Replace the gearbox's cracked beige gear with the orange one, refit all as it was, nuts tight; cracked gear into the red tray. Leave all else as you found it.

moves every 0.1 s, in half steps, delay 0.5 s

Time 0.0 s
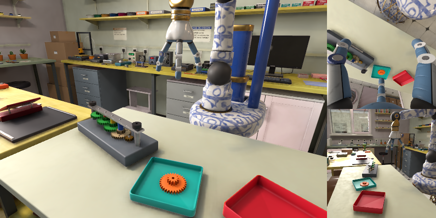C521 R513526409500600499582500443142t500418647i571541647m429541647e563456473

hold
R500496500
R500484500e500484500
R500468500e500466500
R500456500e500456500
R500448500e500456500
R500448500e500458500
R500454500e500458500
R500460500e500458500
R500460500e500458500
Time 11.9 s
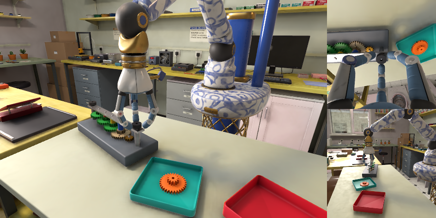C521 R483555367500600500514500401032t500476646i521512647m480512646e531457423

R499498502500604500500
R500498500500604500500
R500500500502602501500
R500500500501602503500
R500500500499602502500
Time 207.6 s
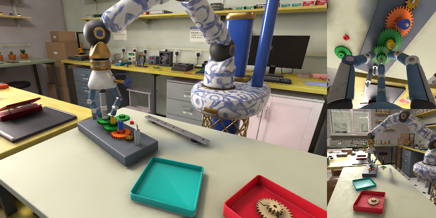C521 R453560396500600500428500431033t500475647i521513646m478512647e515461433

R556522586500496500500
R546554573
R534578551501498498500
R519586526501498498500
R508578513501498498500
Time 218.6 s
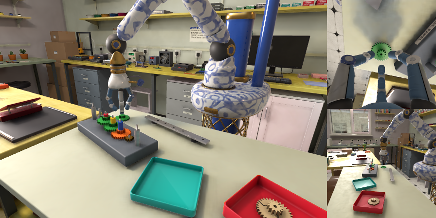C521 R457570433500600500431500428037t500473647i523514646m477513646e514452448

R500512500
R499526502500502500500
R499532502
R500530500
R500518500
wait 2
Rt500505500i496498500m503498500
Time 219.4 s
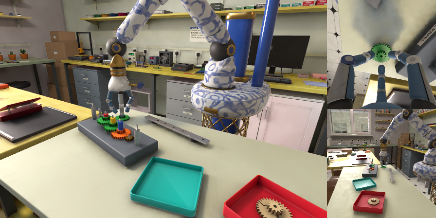C521 R457574433500600500430500429037t500473647i523514646m477513646e513454447

hold
Rt500501500m503498500
Rt500498500i497497501m503498501
Ri497498500m503498500
Ri496498500m504498500
Ri495497500m505498500
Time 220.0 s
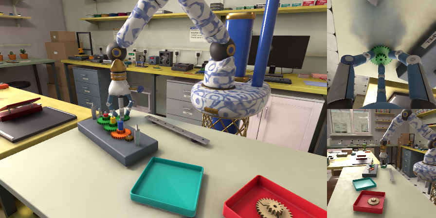C521 R457577433500600500430500429036t500474647i522513646m478513646e511456447

Rm502500500
Rt500504499i496498498m504498498
Rt500509497i491495495m509495495
Rt500512495i487493492m514493492
Rm513494493
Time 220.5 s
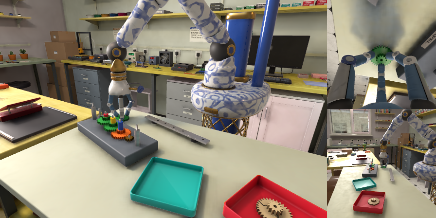C521 R457577433500600500430500429028t500474647i517510646m482510646e511456447

Rt500507497
Ri488495494
hold
hold
R500492500
R500478500
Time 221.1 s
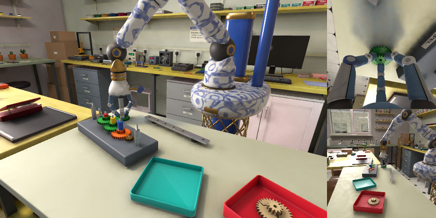C521 R457577433500600500430500429021t500479645i515507645m484507645e511456447

R498456499
R498430496
R496412488m513496494
R491406477
R481416459
R472438437
R465464418
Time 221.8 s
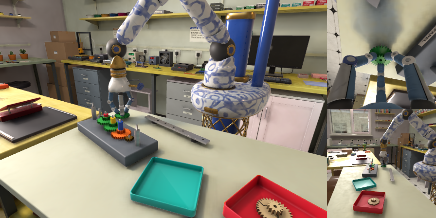C521 R456572433500600500430500429021t500479645i515508645m484507645e513453448

R462488408
R465504415
R472514429
R483516453
R493514478
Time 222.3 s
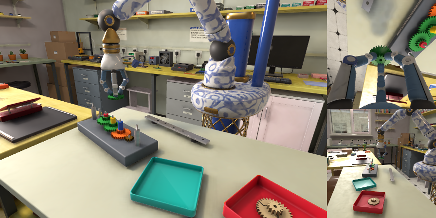C521 R453550424500600500430500429021t500479645i515508645m484508645e520448447

R498508496
R499504502
hold
hold
hold
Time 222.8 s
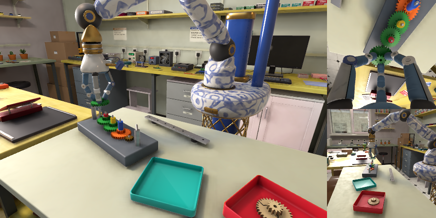C521 R445551404501600501430501429021t500479645i515508645m484508645e513459437

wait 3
R501504498
R501508498500502500500
R501510498
R502508501
R502506501
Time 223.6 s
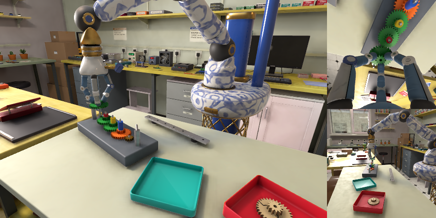C521 R445552404500600500430500429021t500479645i515508645m484508645e512460437

R500506500
hold
hold
hold
R500510500
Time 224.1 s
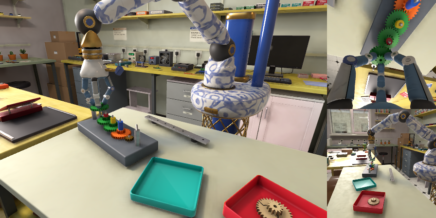C521 R445554403500600500429500429021t500479645i515508645m484508645e512461437

R500518500
R500520500
R502518501
R502514501
R500512500
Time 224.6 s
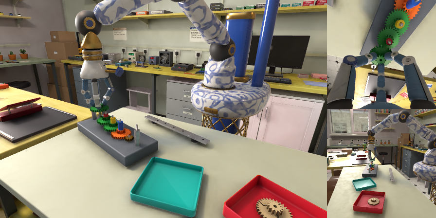C521 R445555403500600500429500429021t500480645i515508645m484508645e512461437

hold
hold
hold
Rt500503499i494497498m507498498
R502498501t500499500i499500500m501500500
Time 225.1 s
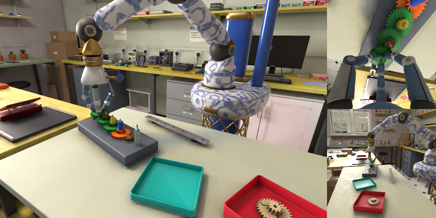C521 R445560403500600500429500429021t500480645i515508645m484508645e511463436

R502496501i501500500m499500500
R500496500t500498500i501501500m499500500
R500496500t500498500i502501499m499501499
R500496500t500497500i502501499m498501499
Rt500491501i510506500m490506500
R500494500t500485501i514509501m486509501
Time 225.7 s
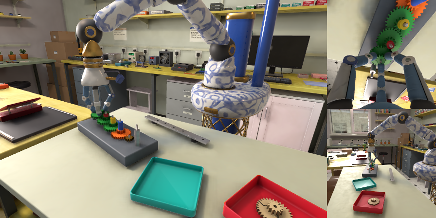C521 R445560403500600500429500429022t500479645i516508646m483508646e510463436

R500484500t500482501i517511501m483511501
R502470501t500488501
R504458501
R514452500
R547466502i502501500
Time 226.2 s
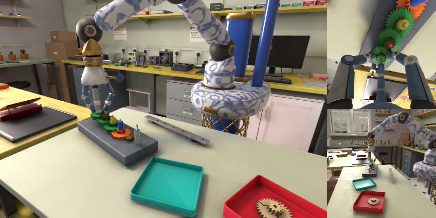C521 R445560403500600500429500429031t500474645i520510645m480510645e511463436

R582484503
R600492503
R605496504
R605498504
R607498505
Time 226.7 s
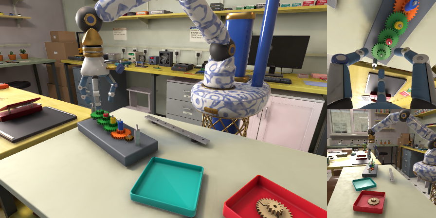C521 R446551403500600500429500429068t500457647i536521646m463521646e514458437

R607500505
R604506505501498498500
R600516503
R598528504
R583550504
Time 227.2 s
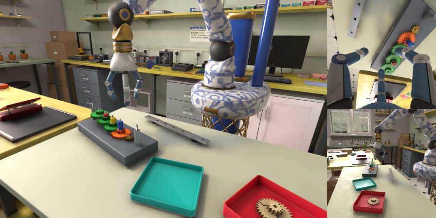C521 R471549404499600500429499429069t500457647i537521646m463521646e530444442

R569568504
R542572501
R521564501
R507542500
R502520501
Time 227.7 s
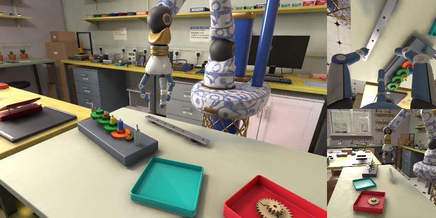C521 R499552406499600500430499429069t500457647i537521646m463521646e544436447

R500506500
R500502500
hold
hold
hold
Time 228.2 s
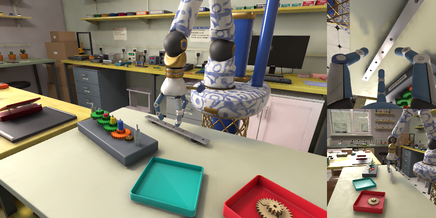C521 R510569406500600500430500429069t500457647i537521646m463521646e542440440

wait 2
R500512500500498500500
R502524501
R500530500500498500500
R500526500
R500516500
hold
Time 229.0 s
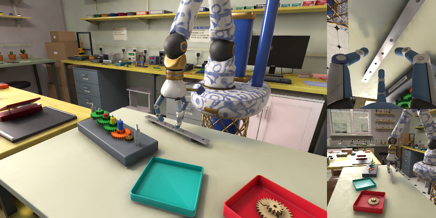C521 R510570406500600500430500429069t500457647i537521646m463521646e541441439

hold
hold
Rt500508501i493496500m507496500
Rt500505502
Rt500505502i493496500
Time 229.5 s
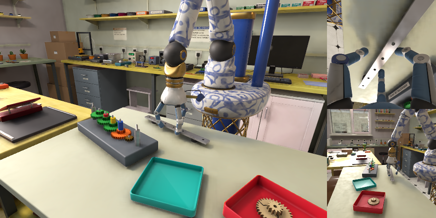C521 R510576406500600500431500428069t500457647i537521646m463521646e538444436

Rt500507501m504498500
Rt500509500m502499500
Rt500510500
Rt500510499
Rt500510499
Rt500511498
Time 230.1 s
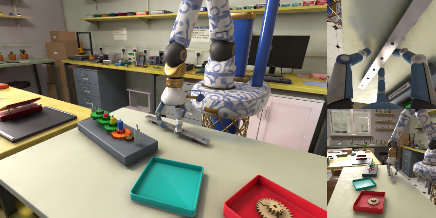C521 R510576406500600500431500428057t500463649i531518646m469518646e538444436

Rt500509498
Rt500511497
Rt500511497i500498500
Rt500511497i500496501m500496501
Rt500512495i500493500m500493500
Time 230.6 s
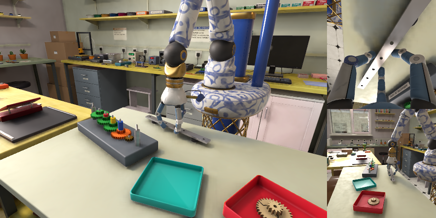C521 R510576406500600500431500428044t500477648i530517646m471517646e538444436

Rt500514494i499490500m500490500
Rt500515492i498489498m502490499
hold
hold
R500498500
